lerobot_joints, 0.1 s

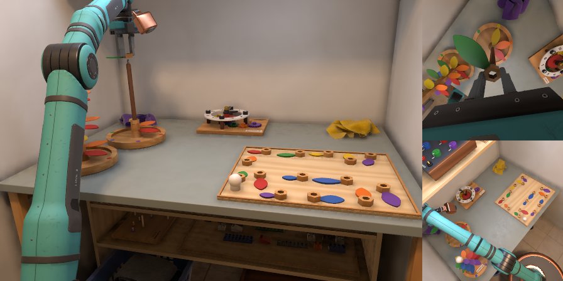R joints -9 26 45 0 109 131, 859 120 371, 0 0 -100, 85 -53 0, 32. Base. Camera -456 -512 456, 93 22 -31, 21 -98 -4
{"j1.pos": -8.6, "j2.pos": 25.9, "j3.pos": 44.8, "j4.pos": 0.0, "j5.pos": 109.1, "j6.pos": 130.8, "grip.pos": 29, "forward.pos": 0.0, "left.pos": 0.0, "turn_left.pos": 0.0}

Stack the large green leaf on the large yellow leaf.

{"j1.pos": -8.8, "j2.pos": 25.4, "j3.pos": 47.7, "j4.pos": 0.0, "j5.pos": 106.7, "j6.pos": 131.0, "grip.pos": 27, "forward.pos": -0.1, "left.pos": -0.1, "turn_left.pos": 0.0}
